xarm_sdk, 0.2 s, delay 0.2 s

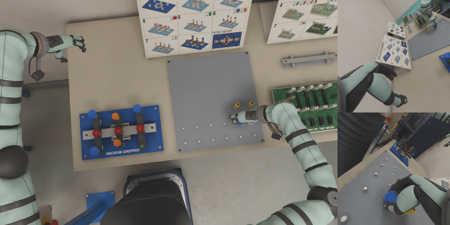R 402 -420 33, -1 1 -100, 26 97 0, 22, tips 13 22 104, 21 56 105, 4 56 105. L 662 121 296, 0 0 -100, -49 87 0, 50, tips 13 -8 105, 20 -71 106, 5 -71 106. Base. Camera 308 -125 1042, 17 -2 -99, -15 -99 0
right.set_servo_cartesian([401.7, -420.5, 33.3, 179.8, -0.5, 164.9])
right.set_gripper_position(227)
right.move_thumb(12.9, 22.0, 104.1)
right.move_index(20.6, 55.7, 105.1)
right.move_middle(4.5, 56.4, 104.8)
left.set_servo_cartesian([661.9, 121.5, 295.7, -180.0, 0.2, -150.7])
left.set_gripper_position(527)
left.move_thumb(12.6, -8.1, 104.6)
left.move_index(20.3, -70.6, 105.5)
left.move_middle(5.4, -70.7, 105.6)
base.move(0.0, 0.0, 0.0)

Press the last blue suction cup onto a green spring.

right.set_servo_cartesian([399.5, -396.1, 91.2, 179.8, -0.1, 168.7])
right.set_gripper_position(73)
right.move_thumb(15.8, 49.6, 93.1)
right.move_index(18.0, 40.4, 100.1)
right.move_middle(4.3, 42.2, 98.9)
left.set_servo_cartesian([661.8, 121.7, 296.0, -180.0, 0.2, -150.7])
left.move_thumb(12.7, -7.8, 104.6)
left.move_index(20.3, -71.2, 105.5)
left.move_middle(5.4, -71.2, 105.7)
